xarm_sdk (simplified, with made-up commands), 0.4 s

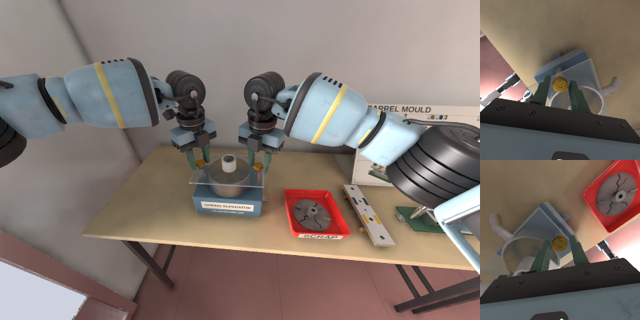R 585 -36 159, -1 -1 -100, -51 -86 1, 36. L 593 140 159, 0 0 -100, 75 -67 0, 36. Base. Head 2 39. Camera 223 4 467, 78 3 -63, 4 -100 0
right.set_servo_cartesian([585.0, -36.2, 158.7, 179.4, 0.0, -30.4])
right.set_gripper_position(278)
left.set_servo_cartesian([592.7, 140.5, 158.9, -179.9, 0.2, 48.2])
left.set_gripper_position(278)
base.move(0.0, 0.0, 0.0)
head.move(2.4, 38.7)

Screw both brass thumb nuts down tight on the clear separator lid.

right.set_servo_cartesian([584.9, -36.7, 158.4, 179.6, 0.3, 20.5])
left.set_servo_cartesian([592.5, 140.3, 158.8, -179.7, 0.0, 99.2])
base.move(0.1, 0.1, 0.0)
